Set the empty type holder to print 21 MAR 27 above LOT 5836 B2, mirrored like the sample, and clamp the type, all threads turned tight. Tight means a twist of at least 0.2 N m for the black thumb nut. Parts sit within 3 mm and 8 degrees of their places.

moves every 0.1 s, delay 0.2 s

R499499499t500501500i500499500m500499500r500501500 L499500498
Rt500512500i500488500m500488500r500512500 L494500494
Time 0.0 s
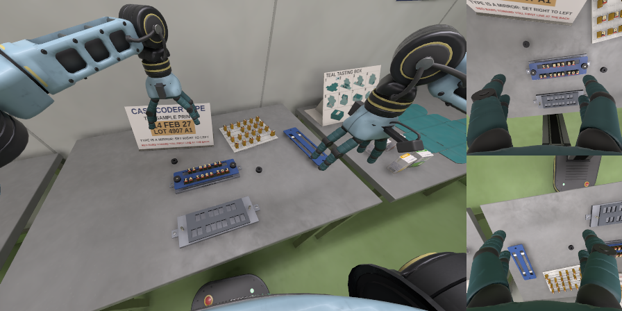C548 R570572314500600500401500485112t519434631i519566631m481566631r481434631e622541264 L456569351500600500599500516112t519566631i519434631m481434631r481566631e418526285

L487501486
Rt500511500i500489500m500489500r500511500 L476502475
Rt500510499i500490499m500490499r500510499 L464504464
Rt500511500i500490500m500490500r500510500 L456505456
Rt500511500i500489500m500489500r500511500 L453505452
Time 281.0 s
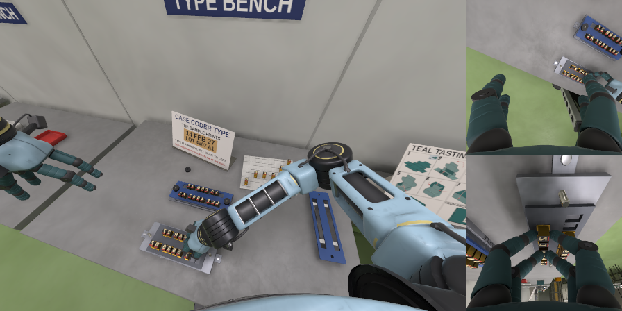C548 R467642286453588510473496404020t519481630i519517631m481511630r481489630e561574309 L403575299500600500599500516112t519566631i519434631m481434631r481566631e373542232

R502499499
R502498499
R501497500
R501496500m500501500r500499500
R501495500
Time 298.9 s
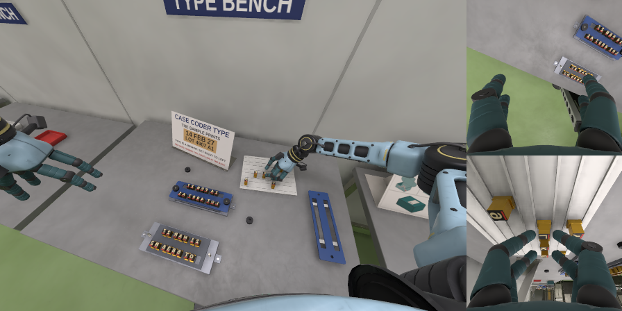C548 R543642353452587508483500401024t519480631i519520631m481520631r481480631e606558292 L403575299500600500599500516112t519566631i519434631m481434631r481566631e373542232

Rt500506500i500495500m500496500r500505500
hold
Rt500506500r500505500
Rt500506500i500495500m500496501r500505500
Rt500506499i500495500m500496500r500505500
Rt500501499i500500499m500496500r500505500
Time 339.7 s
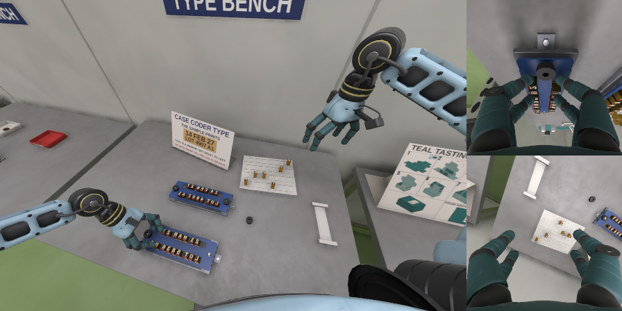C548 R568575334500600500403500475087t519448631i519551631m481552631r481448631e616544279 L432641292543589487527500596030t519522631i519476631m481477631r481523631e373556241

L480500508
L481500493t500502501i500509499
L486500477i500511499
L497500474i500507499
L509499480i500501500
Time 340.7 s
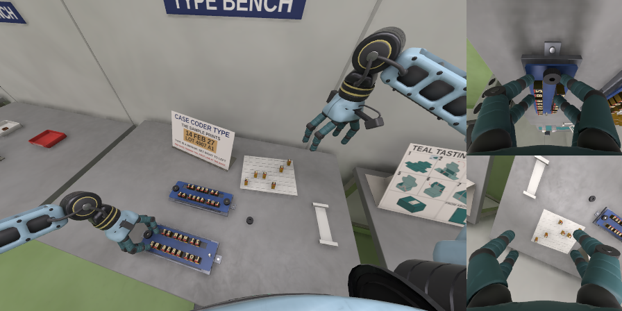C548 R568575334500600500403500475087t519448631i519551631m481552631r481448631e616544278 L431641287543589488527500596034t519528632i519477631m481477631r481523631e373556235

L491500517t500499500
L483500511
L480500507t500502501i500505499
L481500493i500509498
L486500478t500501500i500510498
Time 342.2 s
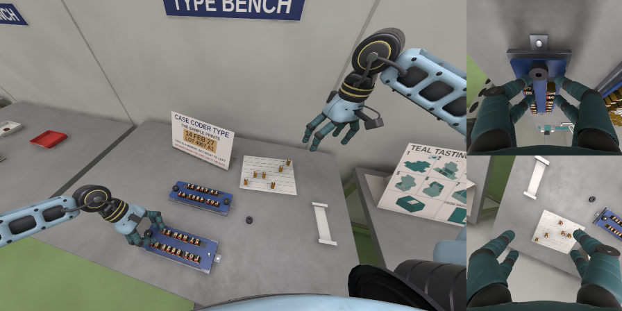C548 R568575335500600500403500475087t519448631i519551631m481552631r481448631e616544279 L432641293544589487528500596031t518521631i519474632m481477631r481523631e373556241

L481500492i500509499
L486500477t500501500i500511498
L498500474i500507499
L509499481i500501500
L517499488
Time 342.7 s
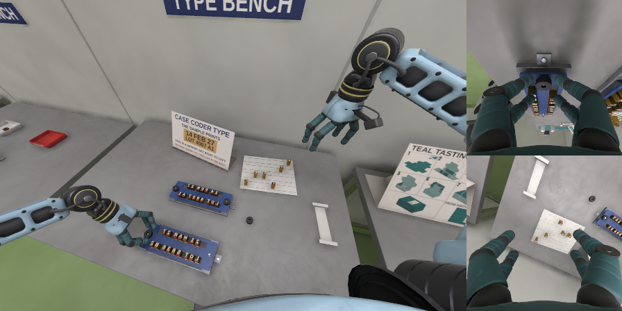C548 R568575334500600500403500475087t519448631i519551631m481552631r481448631e616544279 L425641289544589488527500596029t518523631i519478631m481477631r481523631e373556235

L521500491
L521500504t499493499
L515500519t499491499i500499500
L503499522t500492499
L491500517t500499500
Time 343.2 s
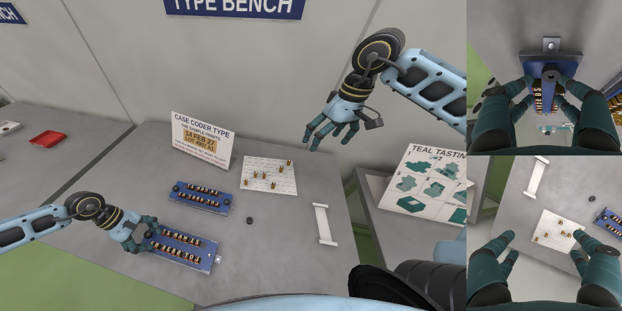C548 R568575334500600500403500475087t519448631i519551631m481552631r481448631e616544279 L432641290543589488527500596031t518524631i519477631m481477631r481523631e373556238

L483500511
L480500507t500503500i500505499
L481500493i500509498
L486500478i500510498
L498500474
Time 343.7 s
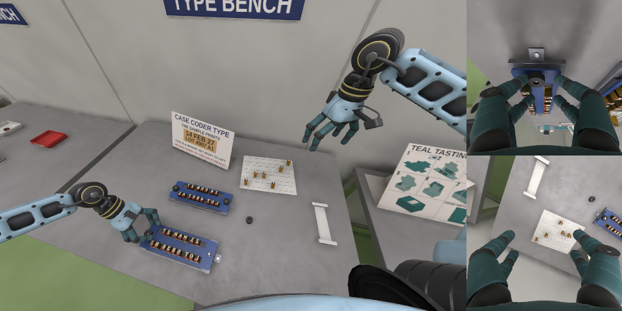C548 R568575335500600500403500475087t519448631i519551631m481552631r481448631e616544279 L427641294544589487527500596035t518523631i519473632m481477631r481523631e374557240

L510499480i500501500
L517499487
L521500491t500496500i500498501
L520500505t500492499e503499521
L515500519t500490499
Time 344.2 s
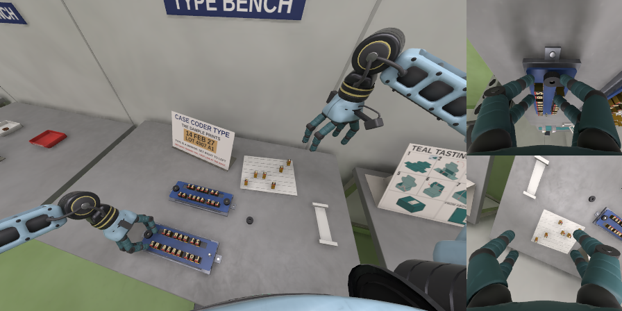C548 R568575334500600500403500475087t519448631i519551631m481552631r481448631e616544278 L429641287543589488527500596037t519530632i519478631m481477631r481523631e373556234

L503499523t500492499
L491500517t500499500
L483500511t500502500
L480500507i500505499
L481500493i500509498
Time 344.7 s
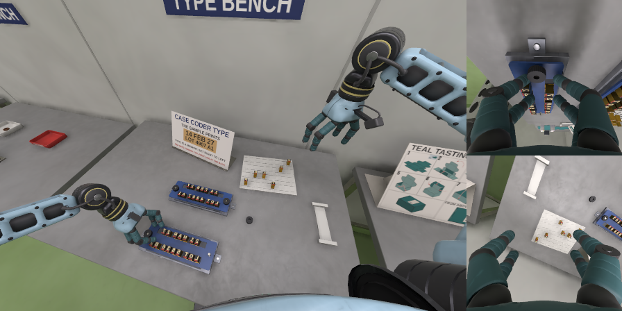C548 R568575335500600500403500475087t519448631i519551631m481552631r481448631e615544279 L430641294544589487527501596036t519522631i519469633m481477631r481523631e374556242

L486500478i500511498
L498500474i500507498
L509499480i500501500
L517499487i500498500
L521500490
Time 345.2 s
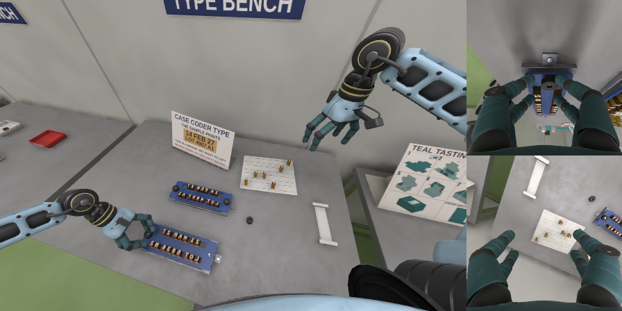C548 R568575334500600500403500475087t519448631i519551631m481552631r481448631e616544279 L426641289543589488527500596032t519526631i519479630m481477631r481523631e373556234

L519500497t499493499
L513500506t499491499
L507499509t499491499
Lt499494499
Lt499500500
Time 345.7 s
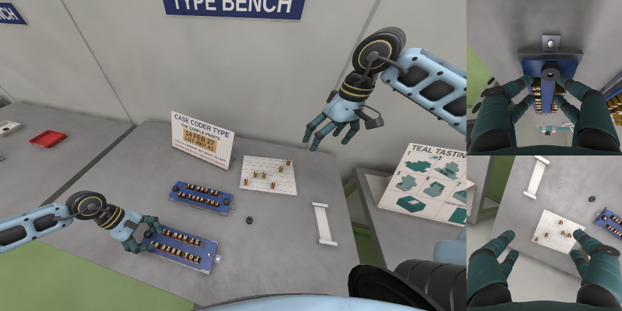C548 R568575334500600500403500475087t519448631i519551631m481552631r481448631e616544279 L432641289543589488527500596030t519522631i519476631m481477631r481523631e373556238

Lt500503500
hold
hold
L502499506
L503498513
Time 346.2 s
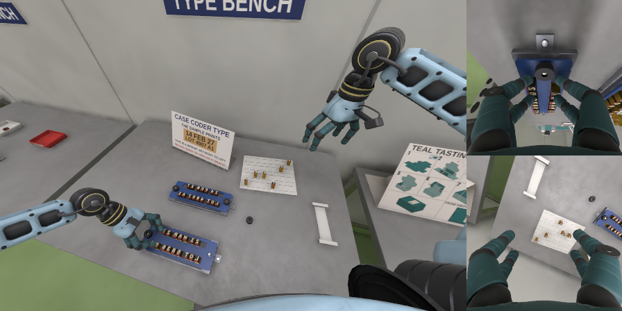C548 R568575334500600500403500475087t519448631i519551631m481552631r481448631e616544279 L432641290544589487527500596031t518523631i519476631m481477631r481523631e373556239

L497498514
L489499510
L482499508i500504500
L479499506i500508499
L481500493i500511498
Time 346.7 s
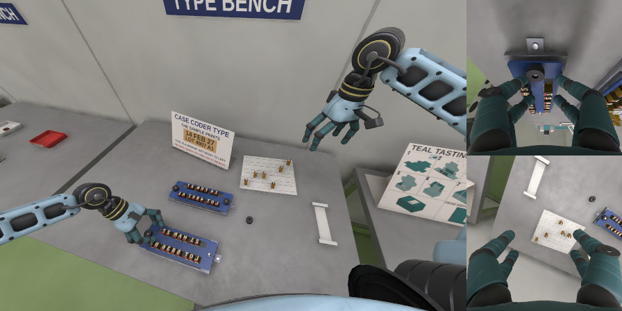C548 R568575335500600500403500475087t519448631i519551631m481552631r481448631e615544279 L430641294544589487527501596039t518524631i519468632m481477631r481523631e373556242

L486500478i500513498
L498500474
L509499480i500501500
L517499487i500498500
L520500491t500497500i500497501
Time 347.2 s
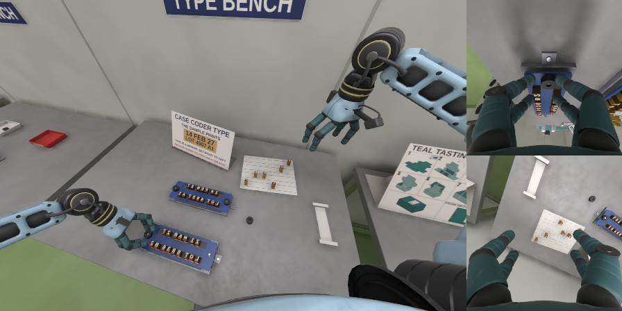C548 R568575334500600500403500475087t519448631i519551631m481552631r481448631e616544279 L426641289543589488527499596030t519526631i519480631m481477631r481523631e373556234

L520500505t500493499e503499520
L515500519t500492499
L503499522t500493499i500499500
L491500517t500499500
L483500511t500501500
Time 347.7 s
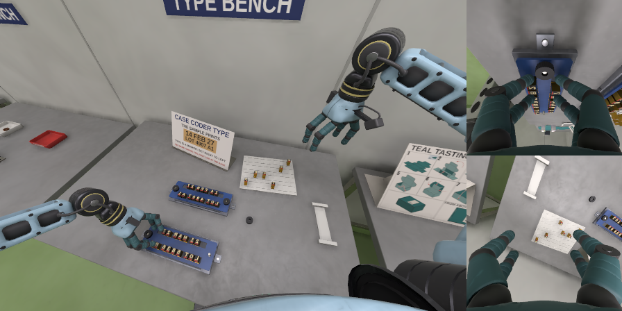C548 R568575334500600500403500475087t519448631i519551631m481552631r481448631e616544279 L432641292543589487527500596030t519522631i519476632m481477631r481523631e373556241

L480500507i500505499
L481500493i500509498
L486500478i500511498
L498499475
L509499481i500501500
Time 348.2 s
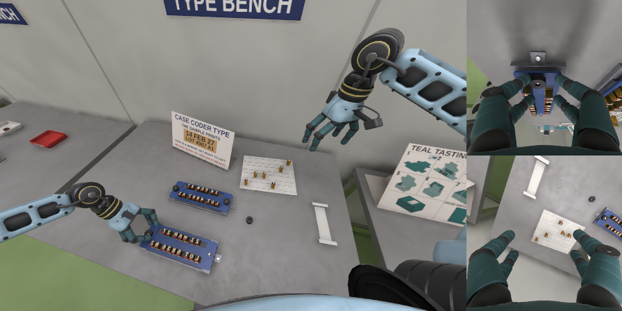C548 R568575335500600500403500475087t519448631i519551631m481552631r481448631e616544279 L426642292544589487527500596031t519523631i519476631m481477631r481523631e373556237

L517499487
L521500491
L521500504
L515500519t499492499i500499500
L503499522t499493499
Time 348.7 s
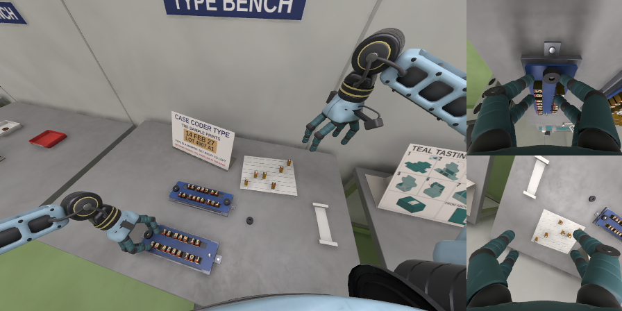C548 R568575334500600500403500475087t519448631i519551631m481552631r481448631e616544278 L431641287543589488527500596034t519527631i519477631m481477631r481523631e373556235

L491500517t500498500
L483500511t500501500
L480500508i500505499
L481500493i500509499
L486500478i500511498
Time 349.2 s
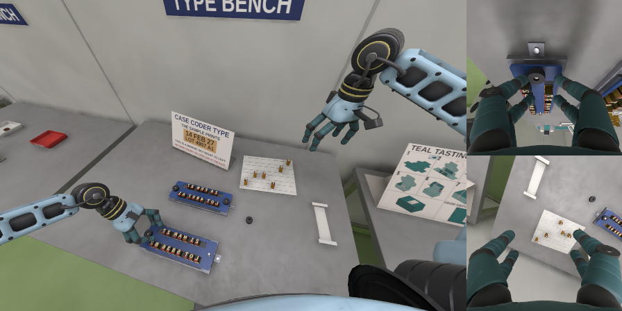C548 R568575335500600500403500475087t519448631i519551631m481552631r481448631e615544279 L429641294544589487527501596037t518522631i519469632m481477631r481523631e374557242

L498500474
L509499481i500501500
L517499488
L521499491
L520500505t500493499e502499518
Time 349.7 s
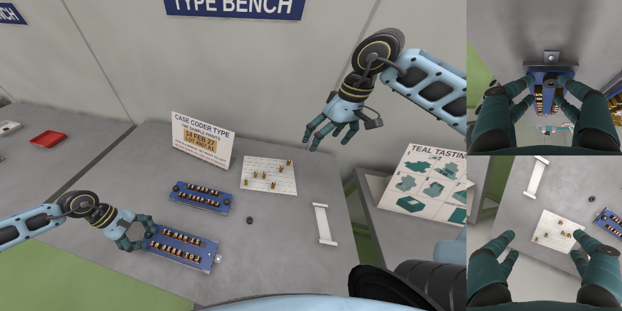C548 R568575334500600500403500475087t519448631i519551631m481552631r481448631e616544279 L428641288543589488527500596035t519529632i519478631m481477631r481523631e373556234

L515500519t500492499i500499500e505499530
L503500522t500493499
L491500517t500499500
L483500511t500501500
L480499507
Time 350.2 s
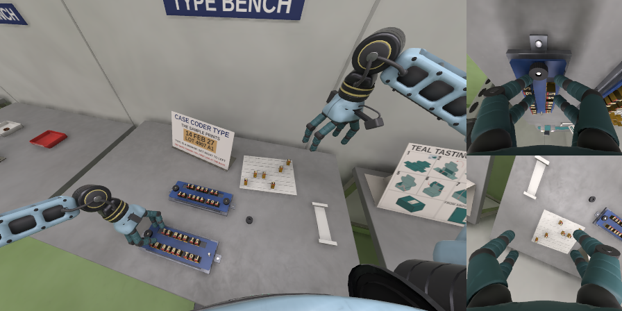C548 R568575335500600500403500475087t519448631i519551631m481552631r481448631e615544279 L432641293544589487527501596034t519521631i519472632m481477631r481523631e374556242

L481500493i500510498
L486500478t500501500i500511498
L498500474
L509499480i500501500
L517499487
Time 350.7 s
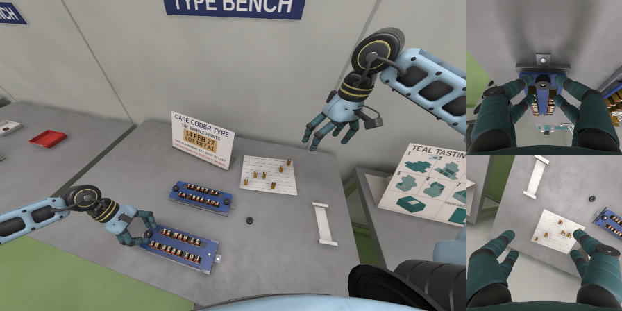C548 R568575334500600500403500475087t519448631i519551631m481552631r481448631e616544279 L425641290544589488527500596029t519523631i519478631m481477631r481523631e373556235

L521500491i500498501
L521500505t499493499
L516500519t499491499i500499500
L503499523t499493499
L491500517t500499500
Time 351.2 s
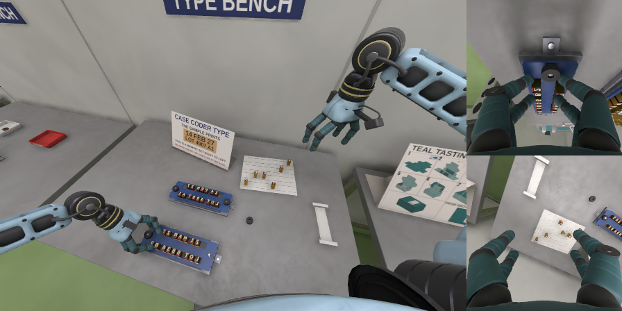C548 R568575334500600500403500475087t519448631i519551631m481552631r481448631e616544279 L432641290543589488527500596031t519524631i519477631m481477631r481523631e373556239

L483500511
L479500507t500502501
L481500493i500509498
L486500478t500501500i500511498
L498500474
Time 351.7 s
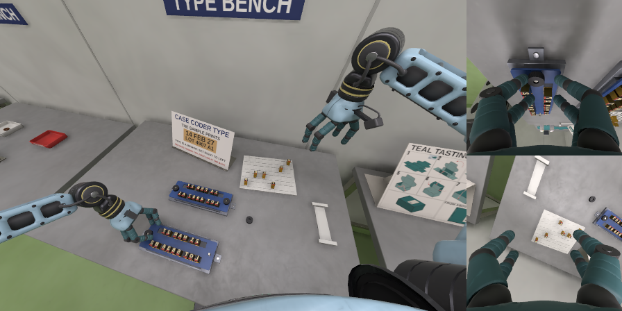C548 R568575335500600500403500475087t519448631i519551631m481552631r481448631e616544279 L427641295544589487527500596035t518523631i519472632m481477631r481523631e374557240

L509499481i500501500
L517499487
L521500491
L520500505t499493499e503500520
L515499519t499491499e505499530
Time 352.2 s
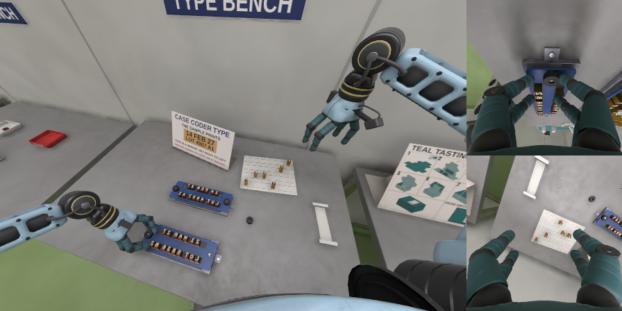C548 R568575334500600500403500475087t519448631i519551631m481552631r481448631e616544278 L429641287543589488527500596036t519530632i519478631m481477631r481523631e373556234

L503499523t500493499
L491500517t500499500
L483500511t500502500
L480500507
L481500493i500509498
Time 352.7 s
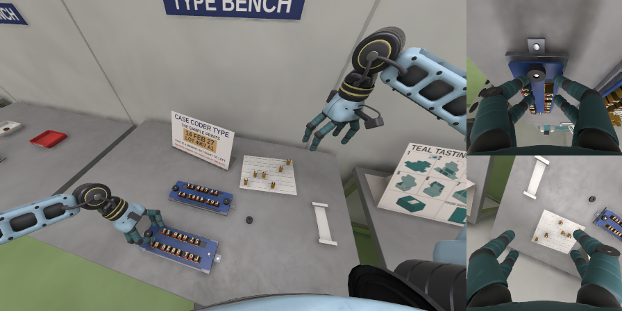C548 R568575335500600500403500475087t519448631i519551631m481552631r481448631e615544279 L430641294544589487527501596037t518522631i519469632m481477631r481523631e373556242

L486500478i500511498
L498500474i500507499
L509499480i500501500
L517499487
L520500490t500497500
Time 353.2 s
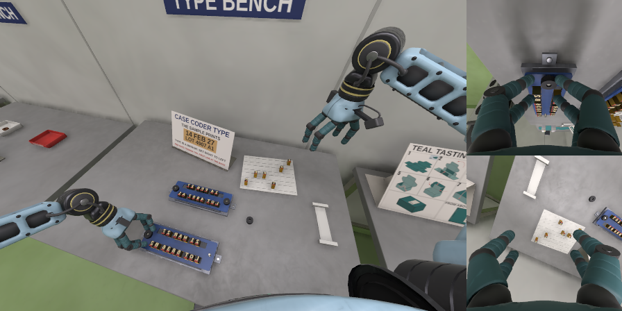C548 R568575334500600500403500475087t519448631i519551631m481552631r481448631e616544279 L426641289543589488527500596032t519526631i519478630m481477631r481523631e373556234

L519500498t500493499
L513500506t500491499
L507499509t500491499
hold
Lt500501500
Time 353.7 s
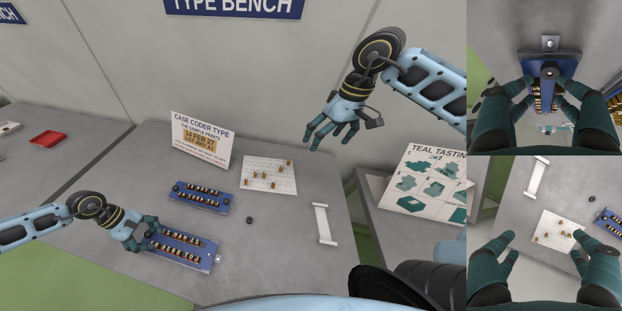C548 R568575334500600500403500475087t519448631i519551631m481552631r481448631e616544279 L432641289543589487527500596029t519522631i519477631m481477631r481523631e373556238

hold
hold
hold
L503500506t500501500
L503500512
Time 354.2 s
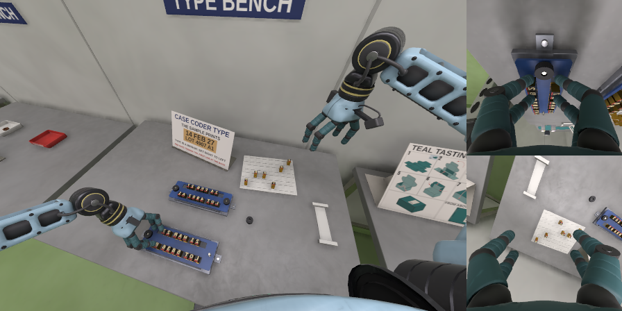C548 R568575334500600500403500475087t519448631i519551631m481552631r481448631e616544279 L432641290544589487527500596030t519523631i519477631m481477631r481523631e373556239

L497500513
L489500510
L482500508
L479500506i500507499
L481500493i500511498
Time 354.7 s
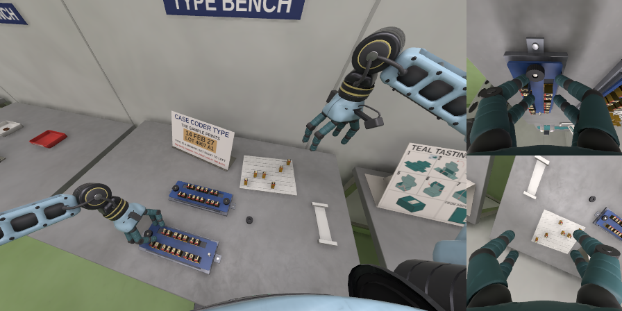C548 R568575335500600500403500475087t519448631i519551631m481552631r481448631e615544279 L431641294544589487527501596039t519524631i519469632m481477631r481523631e374557242

L486500478i500512498
L498500474
L509499480i500501500
L517499487i500498501
L520500491
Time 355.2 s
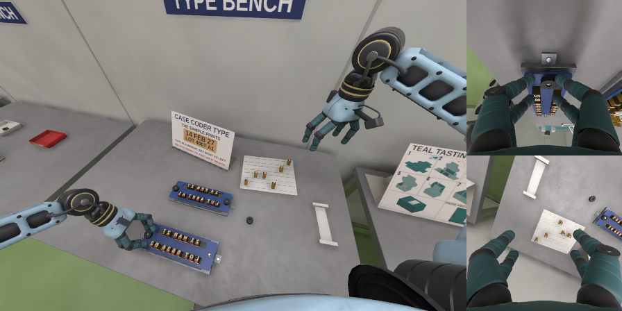C548 R568575334500600500403500475087t519448631i519551631m481552631r481448631e616544279 L426641289544589488527500596029t519525631i519479630m481477631r481523631e373556235

L520500505t499493499e503499520
L515500519t499491499i500499500
L503499523t499493499
L491500517t500499500
L483500511t500502500
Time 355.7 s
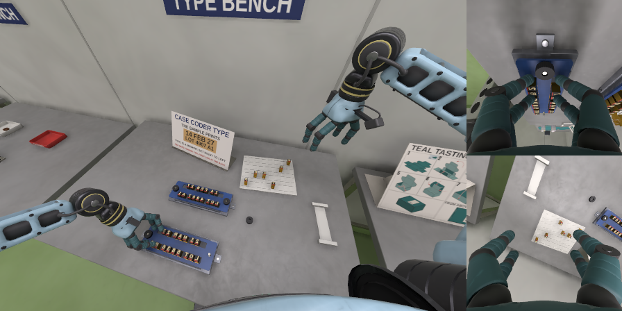C548 R568575334500600500403500475087t519448631i519551631m481552631r481448631e616544279 L432642292543589487528500596030t518522631i519476631m481477631r481523631e374556242

L480500507501500500500
L481500493i500509498
L486499478i500511498
L498499475
L509499481i500501500
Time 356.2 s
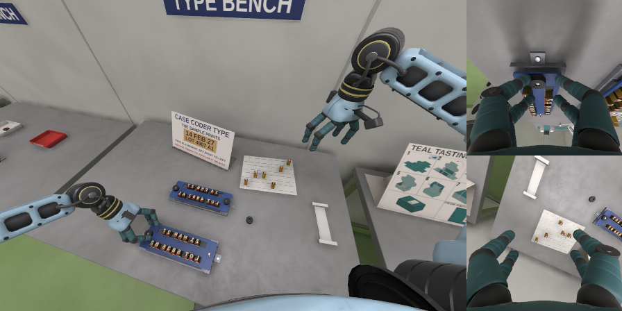C548 R568575335500600500403500475087t519448631i519551631m481552631r481448631e616544279 L426642292544589488527500596032t518524631i519476631m481477631r481523631e373556237

L517499488
L520500491t500497500
L520500505t500493499
L515500519t500492499i500499500
L503500522t500493499
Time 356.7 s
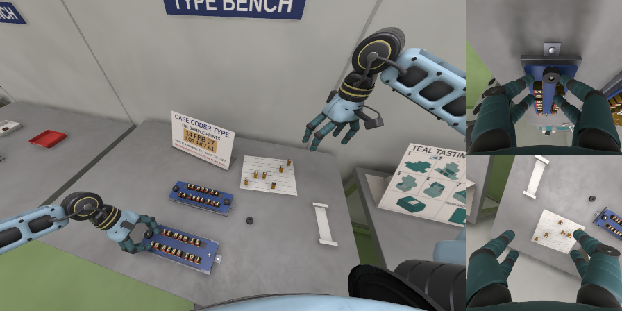C548 R568575334500600500403500475087t519448631i519551631m481552631r481448631e616544278 L431642288543589488528500596034t519527631i519477631m481477631r481523631e373556235

L491500517t500499500
L484500511t500501500
L480500507i500506499
L481500493i500510499
L486500478t500501500i500511498
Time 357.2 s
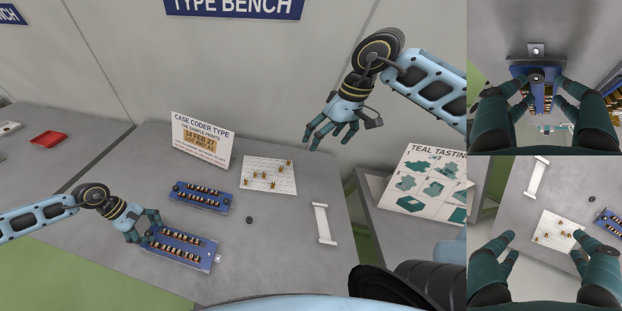C548 R568575335500600500403500475087t519448631i519551631m481552631r481448631e615544279 L429642294544589487527500596038t519522631i519468632m481477631r481523631e374557242

L498499475
L509499481i500501499
L517499487i500499500
L520500490i500498501
L518500498t499494500
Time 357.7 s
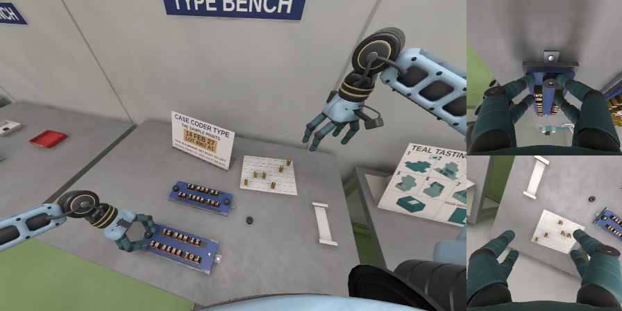C548 R568575334500600500403500475087t519448631i519551631m481552631r481448631e616544279 L428642288543589488527499596035t519529631i519478630m481477631r481523631e373556234

L513500506t499492499e503500519
L507499509t499492499e502498516
Lt500497499
Lt500501500
hold
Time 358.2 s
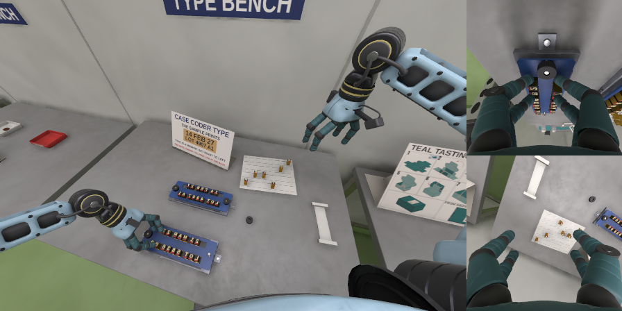C548 R568575335500600500403500475087t519448631i519551631m481552631r481448631e616544279 L432641290544589488527500596029t518521631i519477631m481477631r481523631e373556239

hold
hold
L500492499t500503500i500497500m500497500r500503500
L501484499
L506481500500501500500i500498500
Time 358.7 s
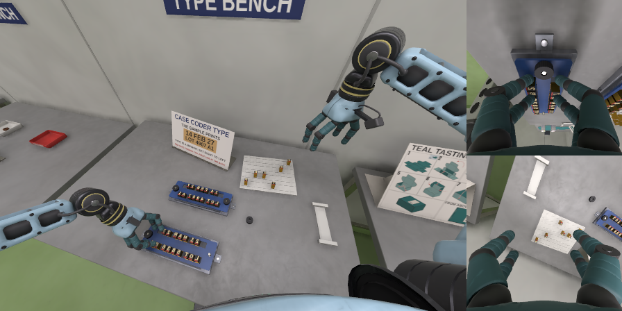C548 R568575334500600500403500475087t519448631i519551631m481552631r481448631e616544279 L432641290544589488527500596031t518524631i519476631m481477631r481524631e373556239

L514483501500503500500r500501500
L530487504500505500500
L545492506500508500500
L556496508500510500500
L562498508500511500500e522502557
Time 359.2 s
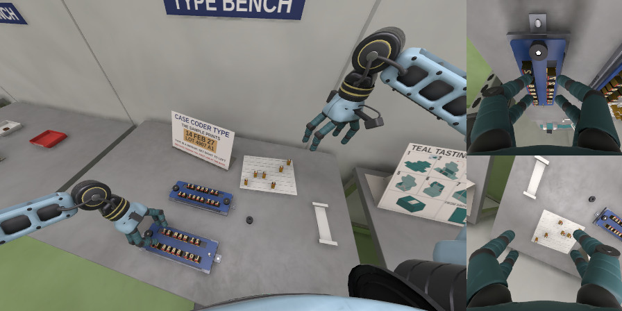C548 R568575335500600500403500475087t519448631i519551631m481552631r481448631e616544279 L441635291543589486532500595036t518526631i519474631m481474631r481526631e374555244

L564499509500511499500e528502559
L565499508500511499500e533502558
L565499508500511499500e539505556
L565499509501511500500e544505553
L565499509501511500500e550506550
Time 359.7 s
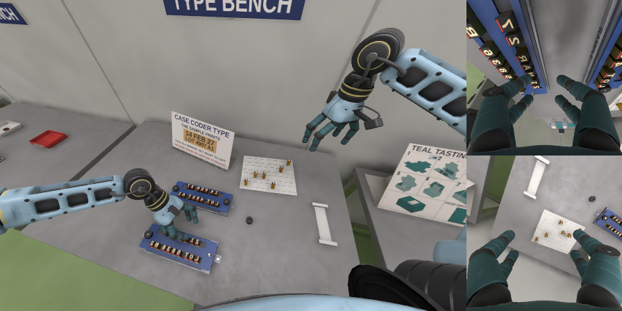C548 R568575334500600500403500475087t519448631i519551631m481552631r481448631e616544279 L467635295539589478548501588036t518526631i519474631m481474631r481526631e386556268

L565500509501511499500
L566500509501511499500
L565499509501511499500
L565500509501511499500
L563503509501510499500
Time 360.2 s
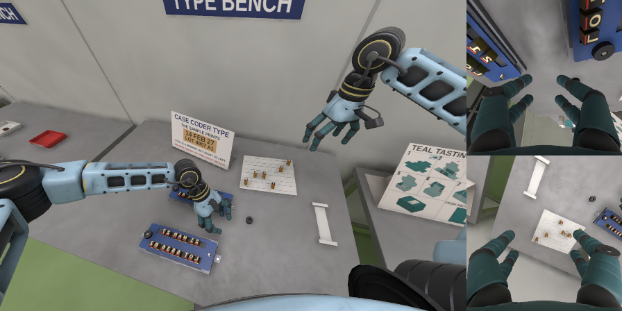C548 R568575334500600500403500475087t519448631i519551631m481552631r481448631e615544279 L495634299535589472562501579036t518526631i519474631m481474631r481526631e409559286

L556510508500509499500
L546517506501507499500
L530521504501505499500
L516520502
L506514501
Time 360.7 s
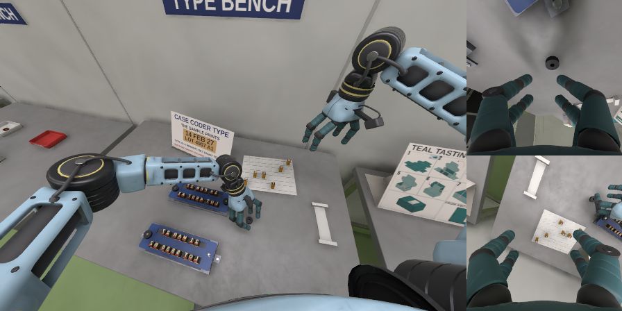C548 R568575334500600500403500475087t519448631i519551631m481552631r481448631e615544279 L517639301531589467571501570036t518526631i519474631m481474631r481526631e431566292

L501508500501500500500
L499503499
hold
hold
hold
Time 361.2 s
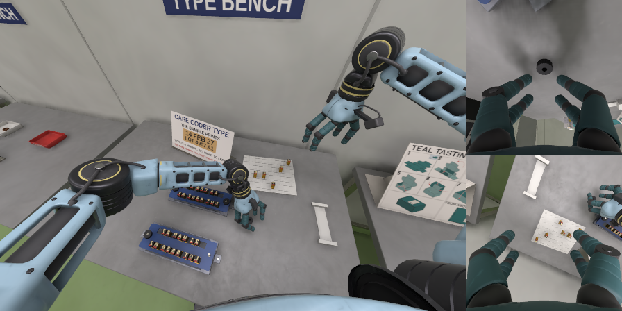C548 R568575334500600500403500475087t519448631i519551631m481552631r481448631e615544279 L519643302531589467572500569036t518526631i519474631m481474631r481526631e434568292

hold
hold
L498499499
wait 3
L499503500
L499507500
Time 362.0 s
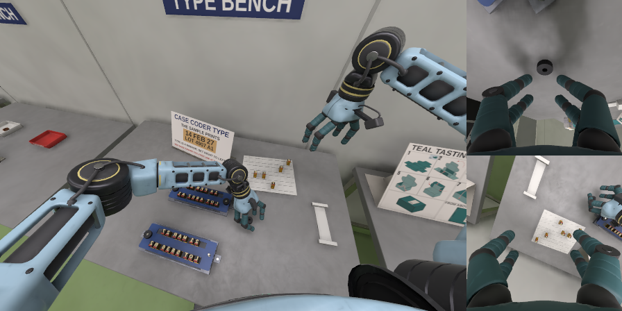C548 R568575334500600500403500475087t519448631i519551631m481552631r481448631e615544279 L518643302531589468572500569036t518526631i519474631m481474631r481526631e434568292

L500511500
L500513499
L500511499
L499508499
hold
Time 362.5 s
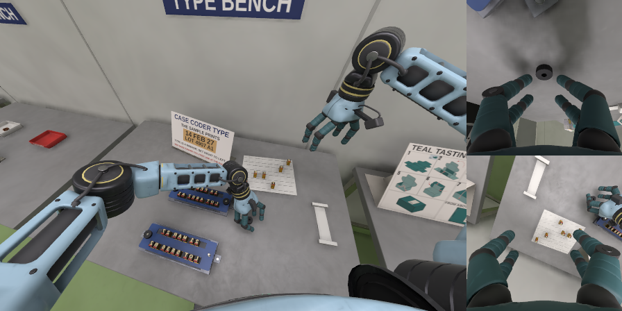C548 R568575334500600500403500475087t519448631i519551631m481552631r481448631e615544279 L518646302531589467572500569036t518526631i519474631m481474631r481526631e435570291

hold
hold
L499501499500500499500i500499500
hold
hold
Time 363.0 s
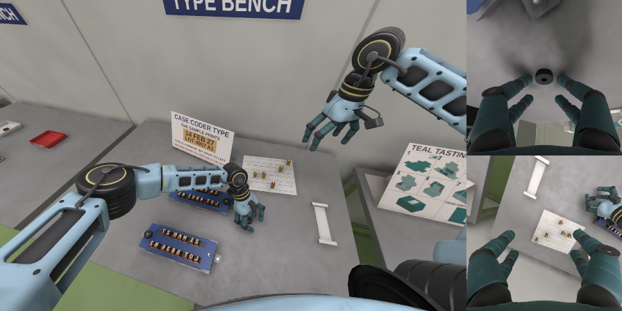C548 R568575334500600500403500475087t519448631i519551631m481552631r481448631e615544279 L518648302531589467572500569035t518526631i519475631m481474631r481526631e436571291

hold
Lt500490500i500509500m500506499r500490500
hold
Lt500495500i500506500m500505500r500495500
Lt500497500i500505500m500504500r500496500
Lt500501500i500499500m500504500
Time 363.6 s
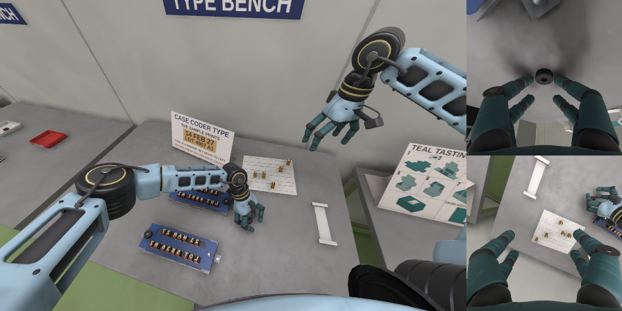C548 R568575334500600500403500475087t519448631i519551631m481552631r481448631e615544279 L518648302532589467572500569026t518519631i519478631m481477631r481520631e435571291

Lt500499500i500501500m500501500r500499500
Lt500496498i500508498m500506498r500494498
Lt500492497i500514495m500511496r500488495
Lt500489496i500518494m500514494r500485494
Lt500491497m500511496
